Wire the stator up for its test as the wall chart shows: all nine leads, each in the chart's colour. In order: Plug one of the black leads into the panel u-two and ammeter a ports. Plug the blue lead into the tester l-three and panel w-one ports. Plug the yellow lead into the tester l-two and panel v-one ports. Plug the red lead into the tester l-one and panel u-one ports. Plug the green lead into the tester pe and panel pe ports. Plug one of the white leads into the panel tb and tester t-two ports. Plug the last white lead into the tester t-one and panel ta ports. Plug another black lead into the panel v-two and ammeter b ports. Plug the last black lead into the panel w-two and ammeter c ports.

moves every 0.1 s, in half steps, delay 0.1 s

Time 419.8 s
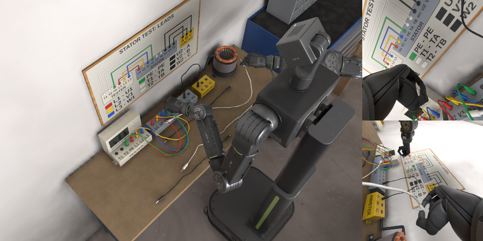C558 R576828536439565546421443477002t513529590i516549593m505538553r491536547l482535542e693802509 L486835476448584513569550448000t514465590i516460591m506462552r491464547l482464543e548834390

Lt501501499i501498500l500500499
Lm500500501r500500501l501501501
Lt500501500m500501504r500501503l501502503
Lm500502505r500502504
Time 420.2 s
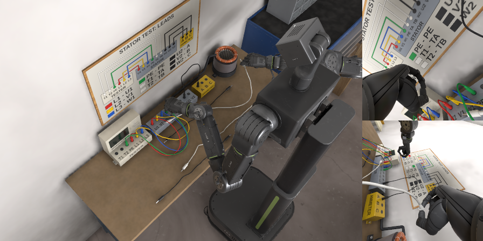C558 R576828536439565546421443477002t513529590i516549593m505538553r491536547l482535542e693802509 L486835476448584513569550448000t514467589i518457590m506461551r492463545l481464541e548834391

Rt506522485i506478480 Lt501491495i501508495m500501504r500501504l501501503
Lt503483488i503515488r500501502
Lt504481486i504516486m500499498r500499499l500499499
Lt504486490i504512490m500500498l500500498
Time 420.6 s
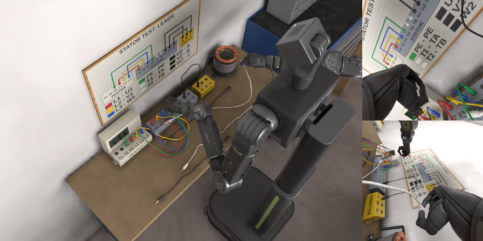C558 R576828536439565546421443477002t513529590i515549593m505538553r491536547l482535542e693802509 L486835476448584513569550448000t513466589i516458590m506463556r492465550l482466545e548834391

Lt503491494i503508494m500500498l500500498
Lt502496497i502504497m500500498r500499498l500500498
Lt501501500i501499501m500500498
Rt503523483i506479482 Lm500499499l500499500
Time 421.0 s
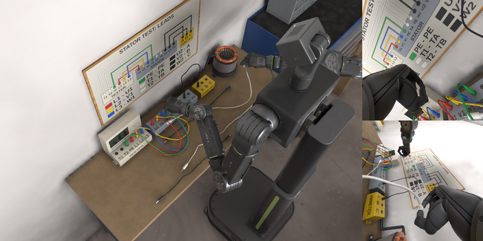C558 R576828536439565546421443477002t516528591i515548592m505538553r491536547l482535542e693802509 L486835476448584513569550448000t514466589i517458590m506463553r492464548l482466543e548834391

Lt500501500i498498501m500500502r500501501l500500502
Lt501497498i500503498m500500503r500501503l500501503
Lt502488492i502511491m500501503r500501503
Lt504481485i504517484m500500501r500500501
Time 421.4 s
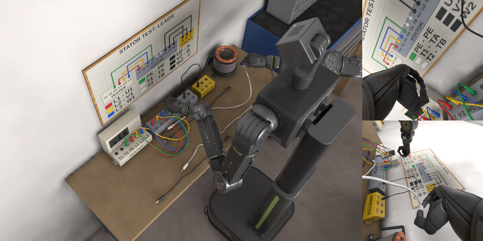C558 R576828536439565546421443477002t516528591i515548592m505538553r491536547l482535542e693802509 L486835476448584513569550448000t514467589i517457590m506463554r492464548l482465544e548834391

Lt503484489i503513488m500500498r499500498l500499498
Lt503489493i503509493l501499498
L510500503494504499500t502492495i503507495m500500499r500500499
L527504515483510501500t501501499i501498499m500501502r500500502l500500501
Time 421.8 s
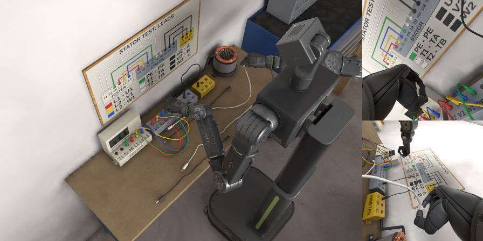C558 R576828536439565546421443477002t517528591i515548592m505538553r491536547l482535542e693802509 L486835476448584513569550448000t513465588i516458589m506463554r491464548l482465543e548834391

L542506525473516501500t500513502i499486502m500501504r500501503l500501503
Rt500521486i504482486m500500499 L550508532468520502500t500517503i499481503m500501505r500502506l501502506
Rt498516490i503486490r500501499 L553508535466522501500m500500505l500501503e505506539
Rt498512493i502490494 L554510534466522501500t500507501i499493501m500500505r500501504e514508545
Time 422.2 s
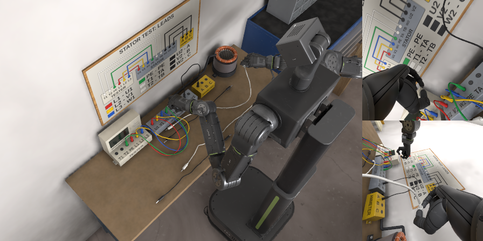C558 R576828536439565546421443477002t518528591i515547591m505538553r491536547l482535542e693802509 L492836480448585506563543436007t514475589i516446591m506464557r491466551l482466546e547835394

L551512534466522501500t500501500i499499500l500500501e511506544
L549518530466522501500i499501500l501501502
L543526530467524500500t501498500i500502500
Ri501489492 L538536529467524500500
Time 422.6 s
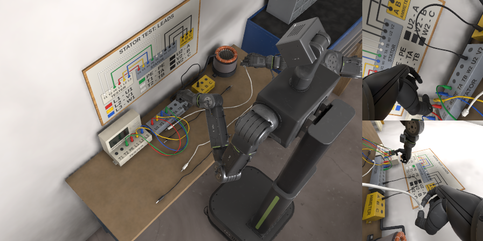C558 R576828536439565546421443477002t514529590i517548592m505538552r491537546l481535542e693802509 L500838486447585495554530421017t513481590i515440592m506464562r492467555l482467548e548836401

L533544530468524502500
Rt502512494i502488492 L529554528468524502500t500499500
Rt502513493 L526558523473524501500
L519560515479518499500i500501499
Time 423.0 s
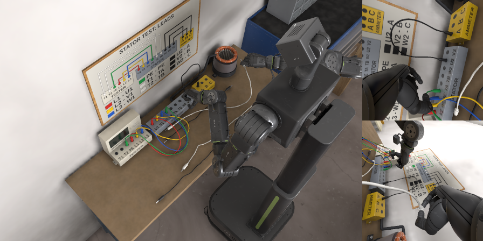C558 R576828536439565546421443477003t514528590i515548592m505538552r491537546l481535542e693802509 L507845491445582486542512410015t514480590i515441592m506464562r492467555l482468549e547835406

L512560509487512500500t500499500
L505558504i499501500
L502548499
L500528497
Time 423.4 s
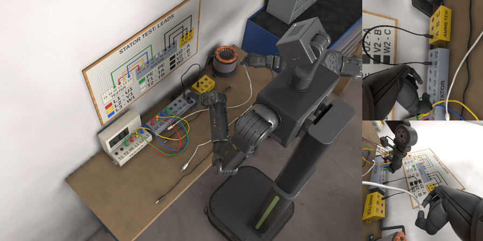C558 R576828536439565546421443477002t514528590i515548592m505538552r491537546l481535542e693802509 L510857494442579481532500405013t514479590i515442591m506464562r492467555l482468549e547835407

hold
L500502497
hold
hold
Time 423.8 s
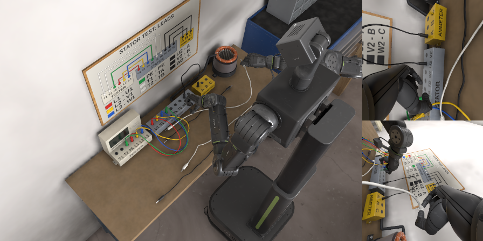C558 R576828536439565546421443477002t514528590i515548592m505538552r491537546l481535542e693802509 L510861494442580481532500405013t514478590i514442592m506464562r492467555l482468549e547836406

L504516495
L505534494
L507546492
L507546492
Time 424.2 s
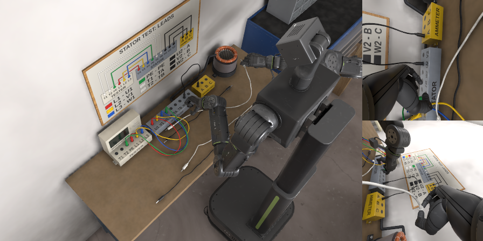C558 R576828536439565546421443477002t514528590i515548592m505538552r491537546l481535542e693802509 L510864494443580481532500405013t514478590i514442592m506464562r492467555l482468549e548836406

L505544494
L504540495
L504536495
L502530496
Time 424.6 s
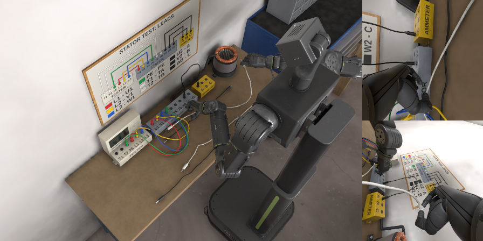C558 R576828536439565546421443477002t514528590i515548592m505538552r491537546l481535542e693802509 L511873493442580481532500405013t514478590i514442592m506464562r492467555l482468549e549836405

L502520496
L500508497
hold
hold
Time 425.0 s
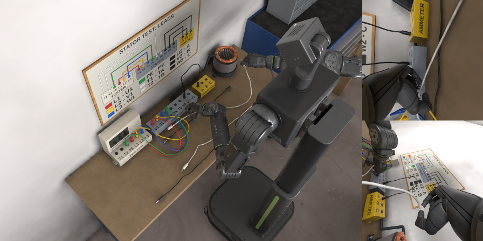C558 R576828536439565546421443477002t514528590i515548592m505538552r491537546l481535542e693802509 L511876493442580481532500405013t514478590i514442592m506464562r492467555l482468549e550836404

Lt500498500i500503500
Lt500496500i500505500
Li501505500
Lt500497500i501505500
Lt500498500i501505500
Lt500498500i500505500
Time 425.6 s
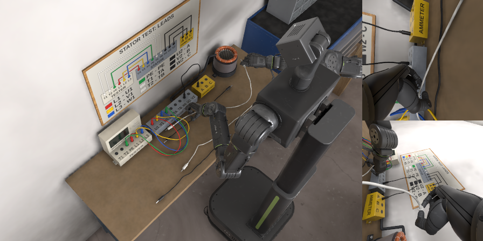C558 R576828536439565546421443477002t514528590i515548592m505538552r491537546l481535542e693802509 L511876493443580481532500405007t514475590i515447592m506464562r492467555l482468549e550836404

Lt500498500i500505500
Lt500497500i500505500
Lt500497500i501505499
Lt500496500i501504499
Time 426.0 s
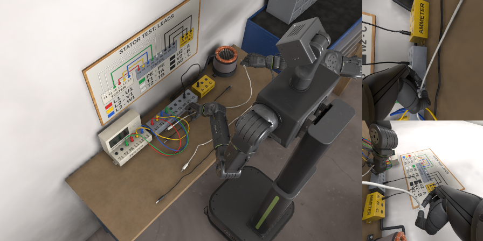C558 R576828536439565546421443477002t514528590i515548592m505538552r491537546l481535542e693802509 L511876493443580481532500405002t514473590i515453592m506464562r492467555l482468549e550836404

Lt500496500
Lt500496500i500504499
Lt500496500i500504499
Lt500495500
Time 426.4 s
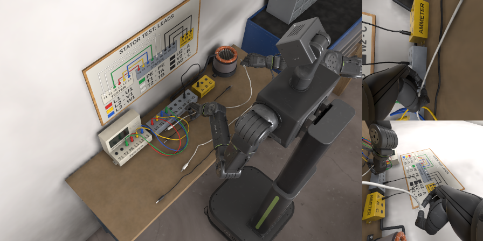C558 R576828536439565546421443477002t514528590i515548592m505538552r491537546l481535542e693802509 L511876493443580481532500405000t514468591i516457591m506464562r492467555l482468549e550836404

hold
Lt501497498i501503498
Lt502492495i502508494m500500498r500499498l500499499
Lt502488492i503512491m500500497r500500497l500500498
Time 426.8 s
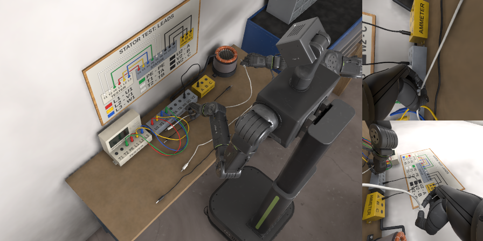C558 R576828536439565546421443477002t514528590i515548592m505538552r491537546l481535542e693802509 L511876493443580481532500405000t514467592i516458592m506464562r492467555l482468549e550836404

Lt502488493
Lm500500497r500500498l501500498
Lm500500497r500500498l501499498
Lr500500498
